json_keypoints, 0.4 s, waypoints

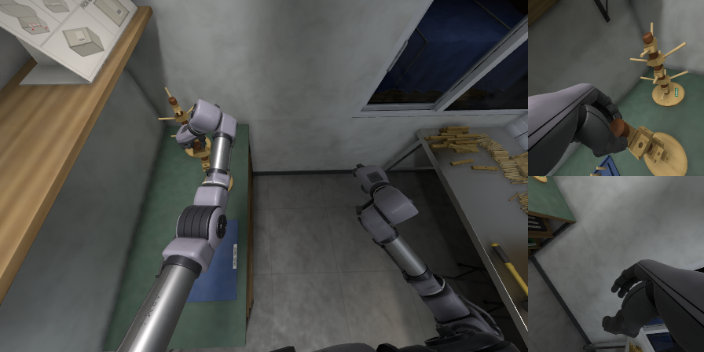R 419 -435 350, 19 -39 -90, 98 6 18, 43, tips 15 18 124, 23 76 125, 5 76 125, -11 40 66, -27 38 59. L 696 161 384, 0 -1 -100, -44 -90 1, 28, tips 14 -24 125, 22 -67 126, 5 -67 126, -11 -40 66, -27 -38 59. Base. Camera 221 -13 964, 43 -9 -90, -21 -98 0
{"right": {"points": [396.1, -388.6, 458.5, 387.5, -437.1, 344.6, 449.6, -433.1, 355.7], "thumb": [15.0, 17.6, 124.1], "index": [23.1, 76.2, 125.2], "middle": [5.0, 75.5, 125.1], "ring": [-11.3, 39.7, 65.6], "little": [-27.1, 37.9, 59.2]}, "left": {"points": [695.6, 161.4, 504.0, 685.0, 139.1, 384.2, 706.3, 182.3, 383.9], "thumb": [13.7, -23.8, 124.8], "index": [22.2, -67.0, 125.6], "middle": [5.0, -66.8, 125.8], "ring": [-11.3, -39.9, 66.0], "little": [-27.1, -37.8, 59.2]}, "base": [0.0, 0.0, 0.000]}

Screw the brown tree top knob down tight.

{"right": {"points": [395.9, -388.6, 458.3, 387.2, -437.0, 344.4, 449.3, -433.0, 355.5], "thumb": [14.9, 17.7, 124.1], "index": [23.4, 75.8, 124.9], "ring": [-11.5, 40.5, 64.9], "little": [-27.4, 37.8, 59.3]}, "left": {"points": [695.2, 161.2, 504.2, 689.3, 147.1, 384.3, 701.4, 174.7, 384.2], "thumb": [18.1, -52.7, 115.8], "index": [21.3, -53.8, 122.0], "middle": [5.0, -53.9, 120.9], "ring": [-11.3, -39.9, 63.0], "little": [-27.1, -37.8, 56.2]}}
